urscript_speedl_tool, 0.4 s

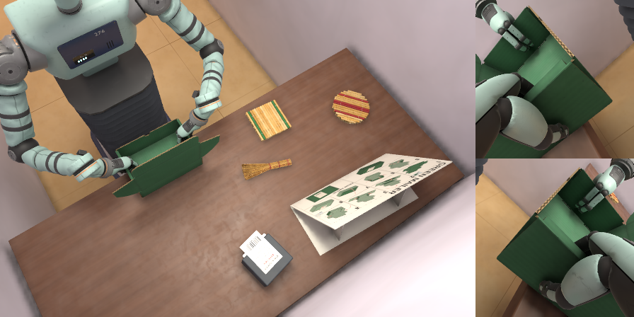R -345 1238 447, 0 100 0, 88 0 47, 5, tips 13 33 102, 18 49 103, 4 51 103. L -146 1242 575, 0 100 0, 79 0 61, 3, tips 10 -32 103, 15 -47 103, 3 -49 103. Base. Camera 2051, 3 93 37, 100 -3 0

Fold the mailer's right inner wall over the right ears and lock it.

speedl(in_tool([-0.002, 0.000, 0.002, 0.00, 0.00, 0.00]), a=5) # right
rq_move(255) # right
set_thumb([0.000, 0.008, -0.005]) # right
set_index([-0.001, -0.007, -0.002]) # right
set_middle([0.000, -0.006, -0.001]) # right
speedl(in_tool([-0.005, 0.000, -0.012, 0.00, 0.00, 0.03]), a=5) # left
rq_move(255) # left
set_thumb([0.000, 0.000, 0.000]) # left
set_index([0.000, 0.000, 0.000]) # left
set_middle([0.000, 0.000, 0.000]) # left
set_base([0.000, 0.000, 0.000])
